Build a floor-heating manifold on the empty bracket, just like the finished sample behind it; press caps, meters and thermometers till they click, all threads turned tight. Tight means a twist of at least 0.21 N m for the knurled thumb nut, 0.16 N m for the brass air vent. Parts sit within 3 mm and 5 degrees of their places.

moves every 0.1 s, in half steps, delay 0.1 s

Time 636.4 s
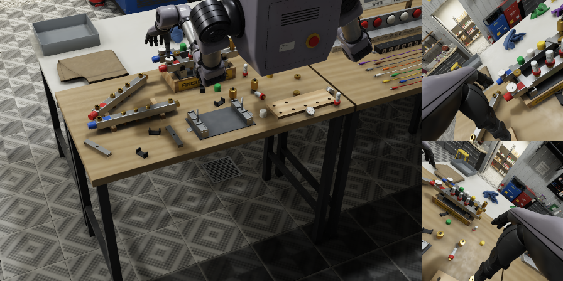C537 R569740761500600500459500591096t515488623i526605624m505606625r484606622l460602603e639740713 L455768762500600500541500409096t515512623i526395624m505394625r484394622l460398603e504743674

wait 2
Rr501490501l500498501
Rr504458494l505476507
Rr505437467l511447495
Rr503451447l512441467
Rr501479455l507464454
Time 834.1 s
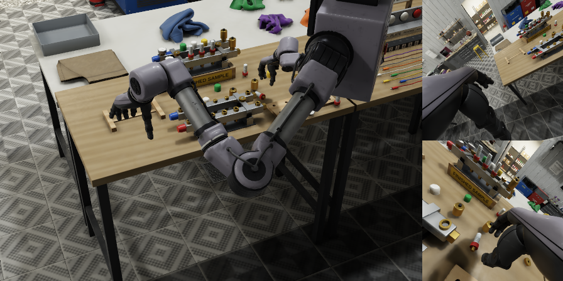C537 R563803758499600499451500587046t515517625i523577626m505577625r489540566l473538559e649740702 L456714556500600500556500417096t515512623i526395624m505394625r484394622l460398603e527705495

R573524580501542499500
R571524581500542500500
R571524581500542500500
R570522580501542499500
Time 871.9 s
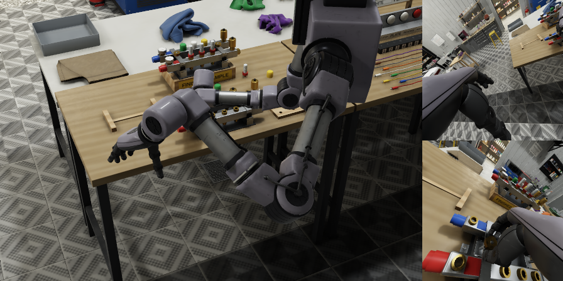C537 R490805706500600499485501599034t515523624i523572625m505572625r488541557l472539552e573757661 L463714515500600500576500435096t515512623i526395624m505394625r484394622l460398603e547705474

R501498501501396501500i500499500m500499500r500499505l500499505
R501500499500396503500
R501500501499394501500
R500498503499394501500r500501501
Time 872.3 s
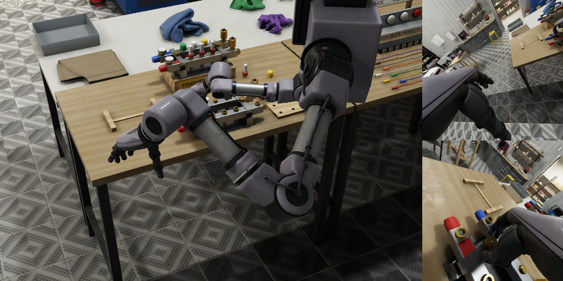C537 R490805706501600500415501553037t515521624i523573625m505573625r489540565l473537559e588757671 L463714515500600500576500435096t515512623i526395624m505394625r484394622l460398603e547705474

R500498503499398501500
R500498500499394501500r500500501
R501498501499394501500
R500498503497396500500
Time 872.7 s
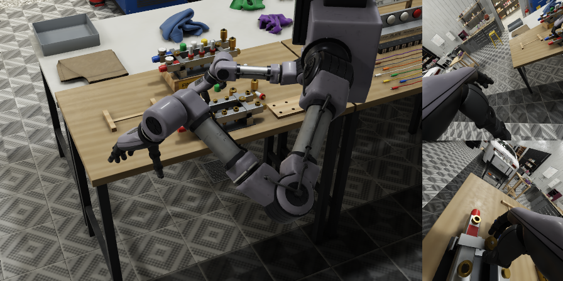C537 R490805706501600501401501490037t515521624i523573625m505573625r489540566l473537559e592752691 L463714515500600500576500435096t515512623i526395624m505394625r484394622l460398603e547705474

R500498503497396500500t500503500i500497500m500496500
R499496501497396500500t500505500i500495500m500495500
R500498500499394499500m500495500
R499498501499396499500t500504500i500495500m500495500
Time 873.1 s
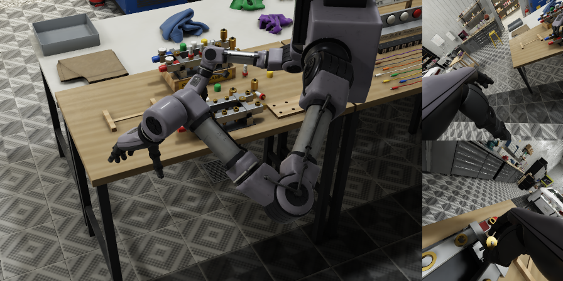C537 R490805706499600501441501419030t515524624i522569625m505569625r489540566l473537559e581746703 L463714515500600500576500435096t515512623i526395624m505394625r484394622l460398603e547705474

R499496501497416497500t500504500i500495500m500496500
R500496500497458497500t500502500i500499500m500499500
R500498500t500510497i500497499m500496498r500500498l500500499
Rt501518495i500493498m500493497r500500497l500500497
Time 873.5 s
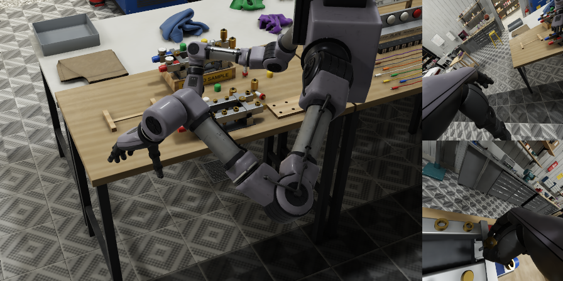C537 R490805706500600500484500401026t516525625i522566625m505566626r489540566l473537559e564744701 L463714515500600500576500435096t515512623i526395624m505394625r484394622l460398603e547705474

Rt501513496i500495498m500494497r500500497
R499498499500522500500t501518495i499492498m500492497r500500497l500500498
R499500499500562500500t502523492i499490497m500489495r500500497l500500498
R499500499500592500500t502528490i499488496m500488495r500500497l500500498
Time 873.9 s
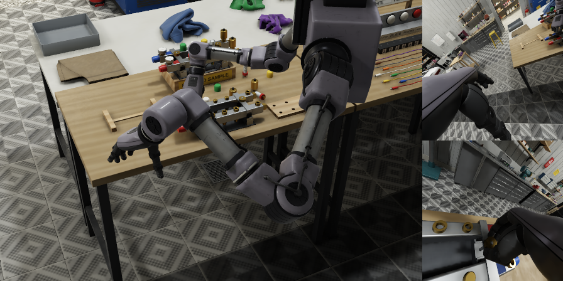C537 R490805706500600500473500404023t515527624i522565625m505565625r489540562l473537556e565744701 L463714515500600500576500435096t515512623i526395624m505394625r484394622l460398603e547705474

R499498499501604501500r500500497l500500498
R499498499501604501500t503530489i499487496m500486494r500501497l500501498
R499498499500606503500t503529489i499488496l500501498
R499498501500604503500t503527490i499489497m500487495r500501498l500501498
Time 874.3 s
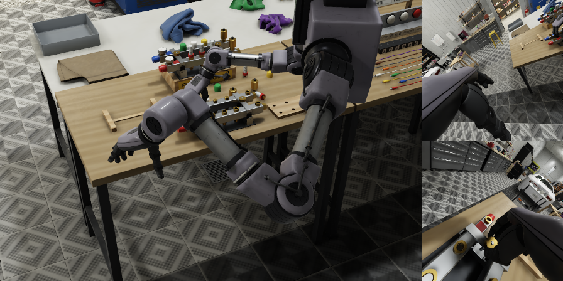C537 R490805706501600500421501439022t515528624i522564625m505565625r489540559l473538554e585747701 L463714515500600500576500435096t515512623i526395624m505394625r484394622l460398603e547705474

R499498501501606501500t503524491i499490497m500488495r500501498
R499500501501606501500t503521493i499491497m500489495l500501499
R499500501503604500500t503519494i499492497m500489496r500501499
R499500501501604499500t502517495m500490496r500501499l500501499
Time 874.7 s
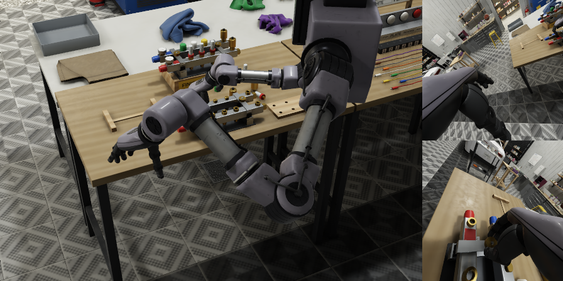C537 R490805706500600499401500510022t515529624i522565625m505566625r488542556l473539552e593754686 L463714515500600500576500435096t515512623i526395624m505394625r484394622l460398603e547705474

R499500501501604499500l500501499
R499500501503604497500r500501500
R500500500503606497500t502520493i499491497m500489495
R501498501503604497500t502523492i499489497m500488495
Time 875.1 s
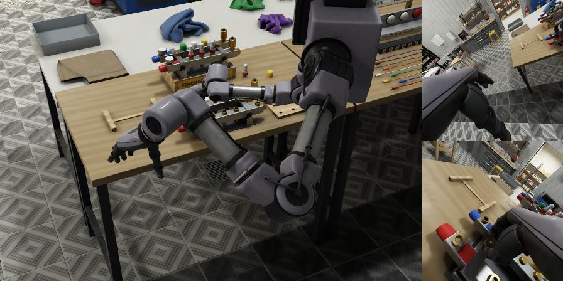C537 R490805706499600499442500581022t516528624i522565625m505566625r488543556l472540551e586758668 L463714515500600500576500435096t515512623i526395624m505394625r484394622l460398603e547705474

R501498501501604496500t502525491m500487494
R501498501500604497500t502526490i499487496m500486494
R501498501500608497500
R503498500500606497500t501513496i499494498m500493497
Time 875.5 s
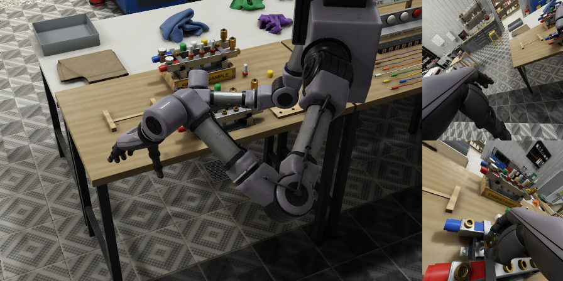C537 R489805706499600499514501599022t516529624i522565625m505566625r488543556l472540551e568756660 L463714515500600500576500435096t515512623i526395624m505394625r484394622l460398603e547705474

R503498500500604497500t500499500i500501500m500500501
R503498500500556497500m500501500
R501498499500472497500i500501500
R503502497500412500500t500500499i500501500m500500499
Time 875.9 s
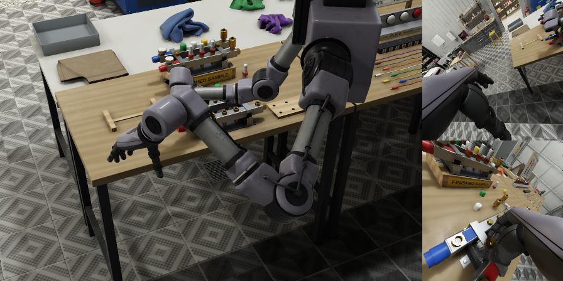C537 R489805707500600500561500579026t516527624i522567625m505567626r488543556l472540551e552750663 L463714515500600500576500435096t515512623i526395624m505394625r484394622l460398603e547705474

R503502497500390500500t500499500i500501500m500501500
R501500499500384500500t500495500i500504500m500505500
R500498500501384501500t499494501i501506500m500505500r500498504l500499504
R500498500500386503500r500499505l501497505
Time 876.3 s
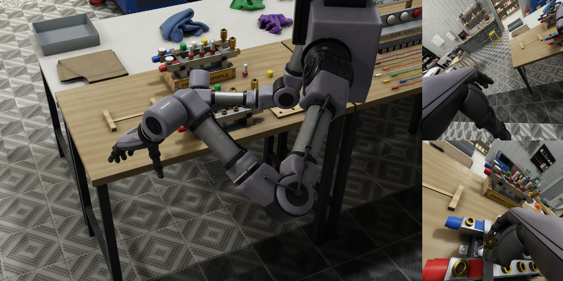C537 R490805706501600499489501599032t516524624i523570625m505570625r488543556l472540551e569756660 L463714515500600500576500435096t515512623i526395624m505394625r484394622l460398603e547705474

R500498500500384503500t499498500i500501500r500499505l501498506
R500498500500386503500r500499505l500499505
R500498500500386503500r500499505
R501496501500386503500r500499504l500500502
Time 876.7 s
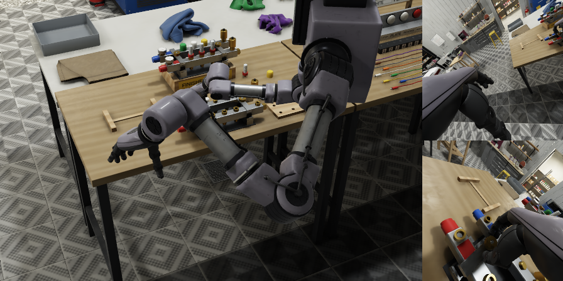C537 R490806706501600500420501560037t515521624i523573625m505573625r489541563l473538558e587758669 L463714515500600500576500435096t515512623i526395624m505394625r484394622l460398603e547705474

R500496500500386503500
R500496500497386503500
R500498500497386503500
R500496503499388501500t500502500i500498500m500497500
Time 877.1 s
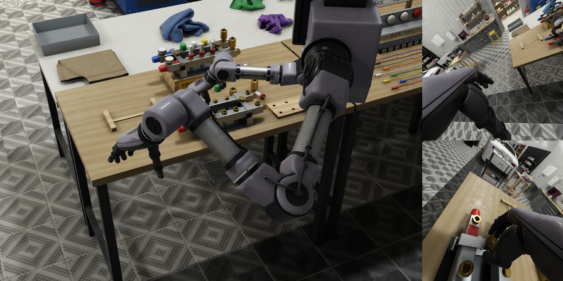C537 R491806706501600501402501483037t515521624i523573625m505573625r489540566l473538559e592752690 L463714515500600500576500435096t515512623i526395624m505394625r484394622l460398603e547705474

R499496501497386500500t500506500i499494500m500493500
R496494501496388501500t500509500i499491500m500491500
R497496500496388501500t500510500i499490500m500495500
R499496501499408501500t500502500i500496500m500501500
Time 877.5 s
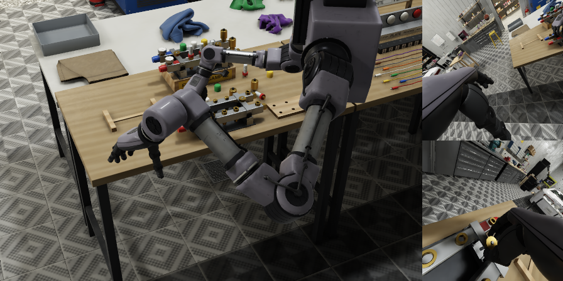C537 R491805706500600501445501417025t515526624i522566625m505566626r489540566l473538559e579746703 L463714515500600500576500435096t515512623i526395624m505394625r484394622l460398603e547705474

R497496500499452501500t500506498m500496498
Rt501522492i499490496m500488495r500500498l500500498
Rt503536485i499483494m500482493r500500497
R497498500t503538483i499482493m500482492r500500497l500500497
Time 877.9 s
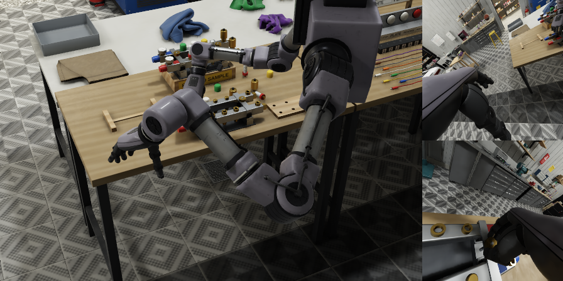C537 R491805706500600500473500404022t516528624i522564625m505565625r489540565l473538558e567744702 L463714515500600500576500435096t515512623i526395624m505394625r484394622l460398603e547705474

R497498500500520500500t503538483i499482493m500481492r500500497
R497498500500558500500m500480491r500500497l500500498
R496498499501586501500r500500497l500500498
R494498500501596501500r500500497l500500498
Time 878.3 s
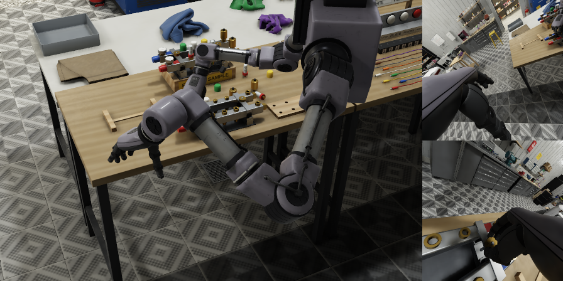C537 R491805706501600500449500414020t515529624i522563625m505565625r489540561l473538555e573745703 L463714515500600500576500435096t515512623i526395624m505394625r484394622l460398603e547705474

R496498501500596503500
R496498501500596503500r500501497l500501498
R497498503501596501500
R497498503500596500500
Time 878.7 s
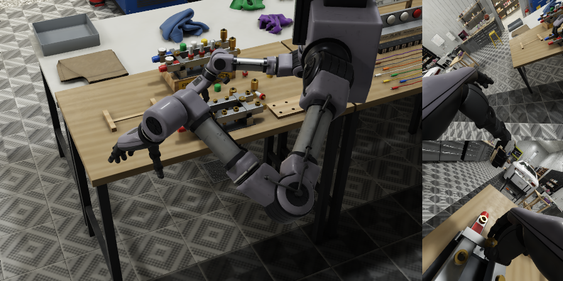C537 R490805706500600500406500467020t515529624i522563625m505565625r488541557l473538553e589749698 L463714515500600500576500435096t515512623i526395624m505394625r484394622l460398603e547705474

R497498503501586501500r500501499l500501499
R499498504503566500500
R499498504503552500500
R500498506501546499500t507536484i499484494m500480491r500501500l500501499
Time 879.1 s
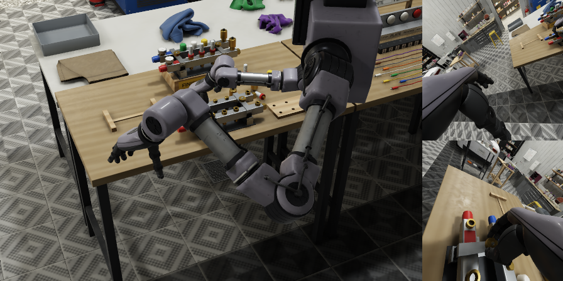C537 R490805705500600499402500522020t513529624i522562625m505565625r488542556l472539552e593755684 L463714515500600500576500435096t515512623i526395624m505394625r484394622l460398603e547705474

R501498504501544499500
R503498506501544499500t508535485i499485495
R503498506501546499500
R503498506501546499500t507534486
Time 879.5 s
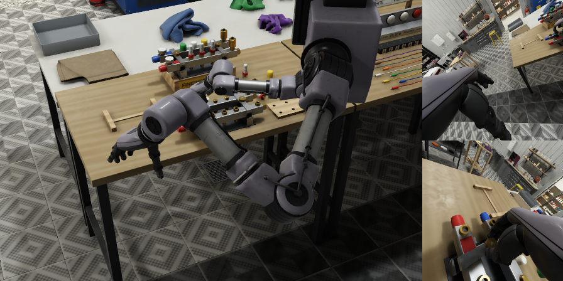C537 R490805705499600499412500548020t513529624i522562625m505566626r488543556l472540551e591757675 L463714515500600500576500435096t515512623i526395624m505394625r484394622l460398603e547705474

R503500506501540499500t507533486m500480491
R506500506501528499500t507532486i499486494
R506498506501520499500t508532487i499487495m500481491
R501500501500498500500
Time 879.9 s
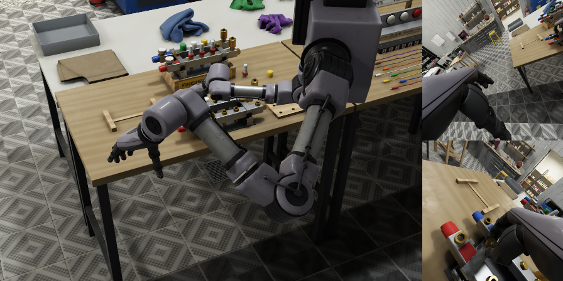C537 R489805705499600500429499571021t513529624i522562625m505566626r488543556l472540551e587758668 L463714515500600500576500435096t515512623i526395624m505394625r484394622l460398603e547705474

hold
hold
hold
hold
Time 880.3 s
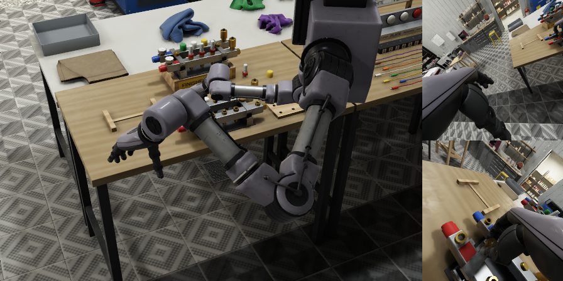C537 R489805705498600499427499569020t514529624i522562625m505566626r488543556l472540551e587758668 L463714515500600500576500435096t515512623i526395624m505394625r484394622l460398603e547705474

R503500503501510499500
R503500503501518499500t507533486i499487495m500480491
R504500504500520497500
R504500504499518499500
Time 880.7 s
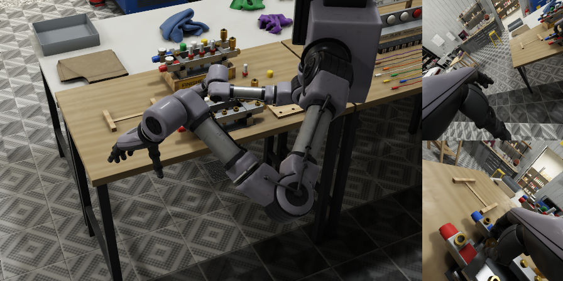C537 R489805705498600500433499574019t516530624i522561624m505566626r488543556l472540551e586758667 L463714515500600500576500435096t515512623i526395624m505394625r484394622l460398603e547705474

R507500507500512497500t501529487m500478490
hold
hold
R510500507
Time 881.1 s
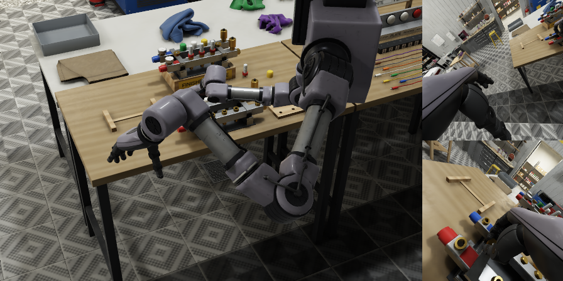C537 R488805705498600499438499578014t520534623i522559624m505566626r488543556l472540551e584758666 L463714515500600500576500435096t515512623i526395624m505394625r484394622l460398603e547705474

Rt495520491m500478489
Rt496517492i499492497m500481492
R504502501500500500500t496516493i499492498m500482493
hold
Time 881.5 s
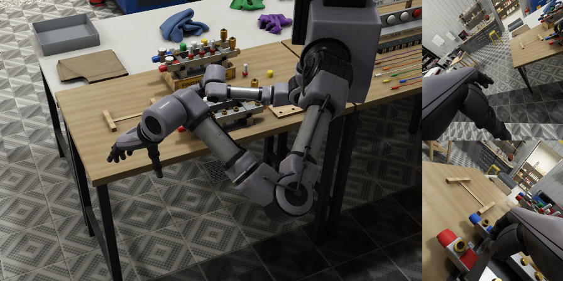C537 R488804705498600499438499578000t523544620i521554622m505563626r488543556l472540551e584758666 L462713515500600500576500435096t515512623i526395624m505394625r484394622l460398603e547705474

R507502501t496517492i499490497m500481492
Ri499489496m500481491
R503500500500500500500t497518492
Rt497519491i499489495m500481491
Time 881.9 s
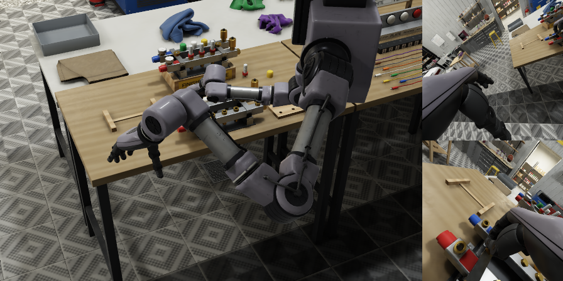C537 R487804706497600499438498578000t523545620i521554623m505562626r488543556l472540551e584758666 L463714515500600500576500435096t515512623i526395624m505394625r484394622l460398603e547705474

Ri499488495m500481491
Rt499515492i499488495m500486494
Rt499514491i499487495m500486493
R510510496t499513492i499487495m500487493
R517512497499500493500t499503497i500495498m500494496r500499502l500499502
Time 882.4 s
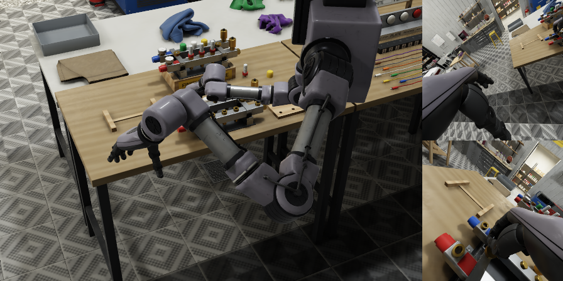C537 R486803706495600500438497578000t518549619i521557624m505555625r488543556l472540551e583758666 L463714515500600500576500435096t515512623i526395624m505394625r484394622l460398603e547705474

R525514497500494492500t498483504i501508501m500507500r500499505l500499504
R525514497500460492500t498470506i502517502m500516501r500497509l501498508
R521514498500422494500t498472505i502517502m500516501l501498506
R514514500500400494500t498475504m500513501r500499505l500499504
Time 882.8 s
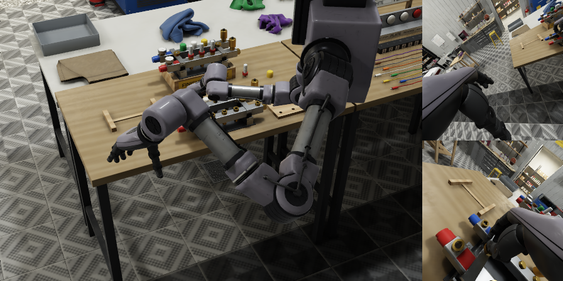C537 R488803706498600500430498571008t517541620i522565626m505562624r489541561l473539556e586758668 L463714515500600500576500435096t515512623i526395624m505394625r484394622l460398603e547705474

R513514498499396496500t496476504m500504500
R513516498499394496500t495476504i500500499
R514516500500394497500t496487504i499494499m500499500
R516516501500394497500t496497503i499491499m500495500
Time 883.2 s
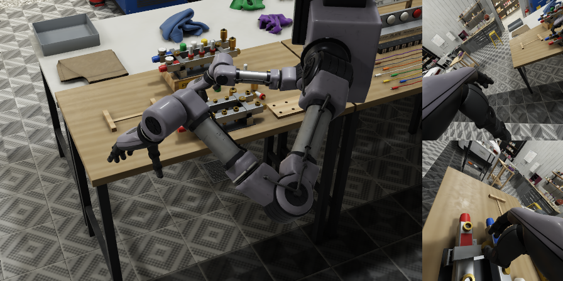C537 R488803706499600500400499507030t519529621i523574626m505574625r489540566l473538559e592754687 L463714515500600500576500435096t515512623i526395624m505394625r484394622l460398603e547705474

R516518504499400499500t496502503i499489500m500492500
R511516506499436501500t495502503i499494500m500490500
R506516506499474501500t493496503i500495500m500495500
Rt493494502m500495500
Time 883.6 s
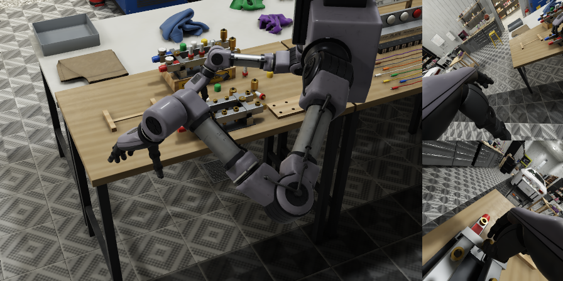C537 R490803706500600501416500446012t522537622i522563626m505566625r489540566l473538559e587747701 L463714515500600500576500435096t515512623i526395624m505394625r484394622l460398603e547705474

R503518503500498500500m500499500
Rt495505498i499492497m500494497r500500498l500500499
Rt496518493i499485494m500488494r500500497l500500497
R504516504501502501500t497521491i499485494m500487494r500500497
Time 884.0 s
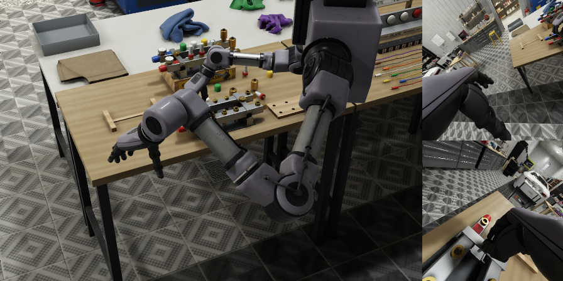C537 R490803706500600500417500445008t522538621i522560625m505562625r489540566l473538559e586747702 L463714515500600500576500435096t515512623i526395624m505394625r484394622l460398603e547705474

R506514503500518500500r500500497l500500498
R504514504500534500500t499519491i499487495m500487494r500500497l500500498
R504514504501542499500t499516493i499488496m500488495r500500497l500500498
R504516504503544500500t499512495i499491497m500490496r500500497l500500498
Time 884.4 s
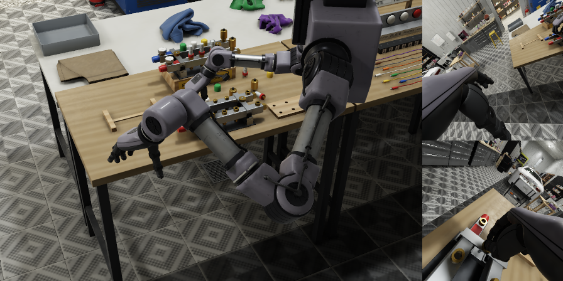C537 R490803706500600499411500455003t518541621i521558624m505561624r489540562l473538556e589748700 L463714515500600500576500435096t515512623i526395624m505394625r484394622l460398603e547705474

R504516507503546500500t500508497i499494498m500492497r500501497l500501498
R506516508503546500500t500504499i500496499m500494498r500501497l500501498
R506516508501546499500t500501500i500498499m500496499l500501498
R507516507501544499500t500499501i500499500m500497499r500501498l500501498
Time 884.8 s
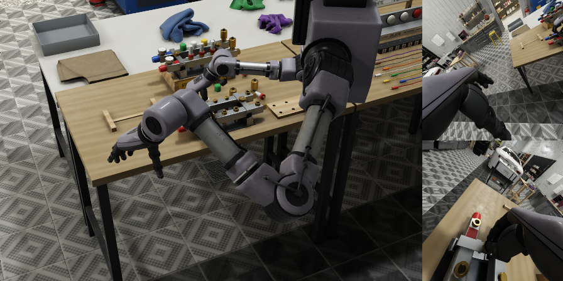C537 R489803705499600499401499486003t516541621i521557624m505561625r488541558l473538553e592751693 L463714515500600500576500435096t515512623i526395624m505394625r484394622l460398603e547705474

R507516504503534497500t499498501i500499499m500498499
R507516501503522497500m500498499r500502499l500501499
R507516501501518499500t499500500i500498499m500497499
R509516503501516499500t500504499i500496499m500496498
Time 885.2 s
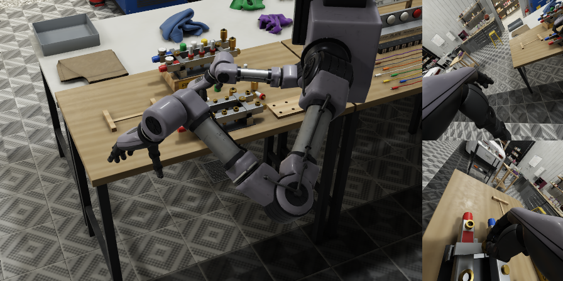C537 R489803706499600500400499509005t516540622i521557624m505561625r488542556l472539551e593754686 L463714515500600500576500435096t515512623i526395624m505394625r484394622l460398603e547705474

R507516501500514497500t500506498i500495498m500495497
R507516501500516497500t500507498i500494498m500494497
R507516501500528497500
R507516501500540497500
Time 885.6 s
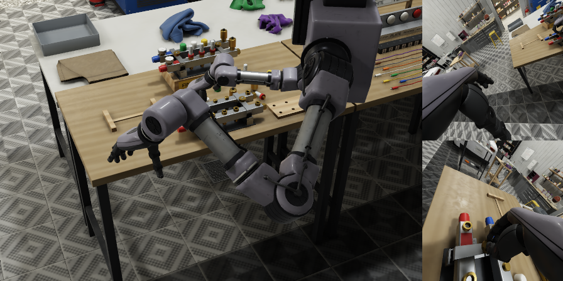C537 R489803706499600500402499520005t516540621i521558624m505561624r488543555l472540551e593755683 L463714515500600500576500435096t515512623i526395624m505394625r484394622l460398603e547705474

R507516501500544497500t501507498
R509516503503546497500
R510516501503546497500t502506498
R508516500500546497500
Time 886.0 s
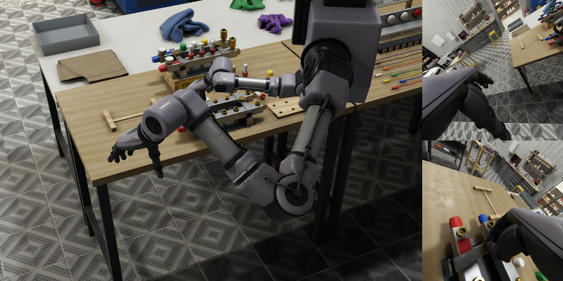C537 R489803707499600500413499550003t515541621i521557624m505561624r488543555l472540551e590757675 L463714515500600500576500435096t515512623i526395624m505394625r484394622l460398603e547705474

R508516500500546497500t502504499i500496499m500495498
R508516500500546497500t502503499
R507516499499546496500
R507516499499546496500t502502499
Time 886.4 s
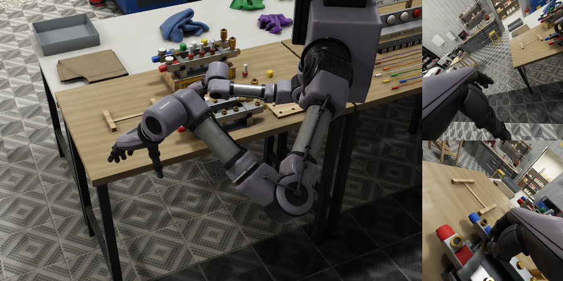C537 R489803707499600500434499575003t514541621i521557625m505561624r488543555l472540551e586758668 L463714515500600500576500435096t515512623i526395624m505394625r484394622l460398603e547705474

R508516497500544497500
R508516497500546497500
R508516497499544496500t502504499
R508516497499528496500
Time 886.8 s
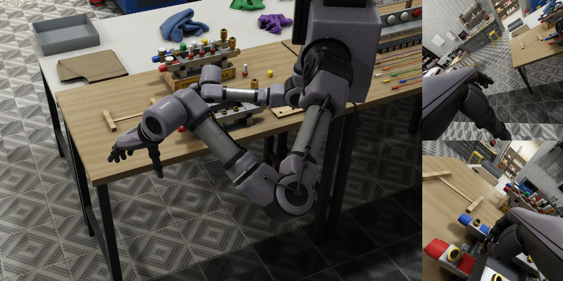C537 R489803707499600501458499591003t514541621i521557624m505560624r488543555l472540551e579758663 L463714515500600500576500435096t515512623i526395624m505394625r484394622l460398603e547705474

hold
hold
R501502499500500500500
hold
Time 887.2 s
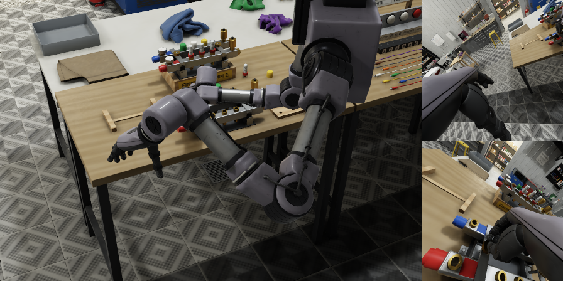C537 R489803707499600501474499596003t514540621i521556624m505561624r488543555l472540551e576757662 L463714515500600500576500435096t515512623i526395624m505394625r484394622l460398603e547705474

R501502499
hold
hold
R501500499
R501500499500496500500t502501500i500499499m500498499r500499501l500500501
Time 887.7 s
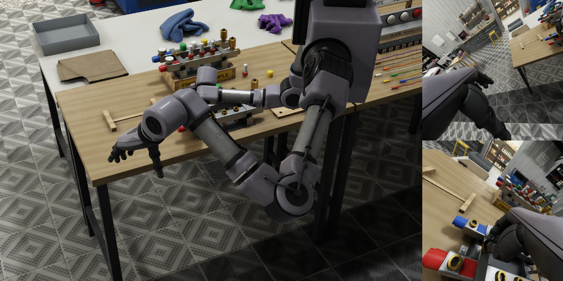C537 R489803707499600501474499596003t514541621i521557624m505561624r488543555l472540551e576757662 L463714515500600500576500435096t515512623i526395624m505394625r484394622l460398603e547705474

R501500499500476500500t501491502i501507500m500504500r500498505l500499504
R501500499500452500500t500482503i501514501m500511501r500498507l500499504
R503500500500440500500t500481503i501515501m500512501r500500507l501498506
R503500500500438500500t499485502r500499505l500498505
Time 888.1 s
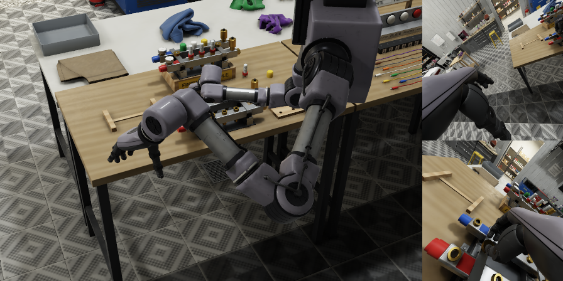C537 R489803707499600500452499588023t515530623i522567625m505568625r489541561l473539555e580758664 L463714515500600500576500435096t515512623i526395624m505394625r484394622l460398603e547705474

R500500500500440500500t500494501r500499504
R500500500500438500500
R500500500499438501500t500501500
R501500501499438501500t500501500
